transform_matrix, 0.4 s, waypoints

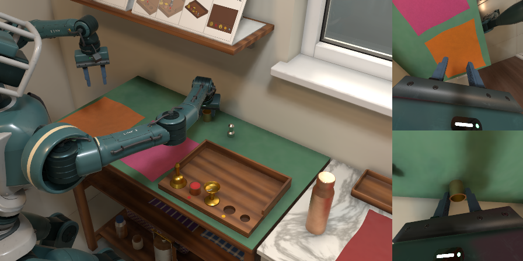R 710 -177 38, 43 24 -87, -50 86 0, 37. L 430 101 210, 0 0 -100, -78 62 0, 44. Base. Camera -374 -1018 983, 62 51 -60, 63 -78 -2
right matrix: -0.752 -0.502 0.427 0.710 -0.439 0.865 0.243 -0.177 -0.491 -0.004 -0.871 0.038; gripper: 0.037
left matrix: -0.620 -0.785 0.005 0.430 -0.785 0.620 -0.002 0.101 -0.002 -0.005 -1.000 0.210; gripper: 0.044
base: 0.000 0.000 0.000

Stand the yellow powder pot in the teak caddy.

right matrix: -0.751 -0.502 0.429 0.688 -0.439 0.865 0.242 -0.199 -0.493 -0.006 -0.870 0.091; gripper: 0.026
left matrix: -0.620 -0.785 0.005 0.429 -0.785 0.620 -0.002 0.101 -0.002 -0.005 -1.000 0.210
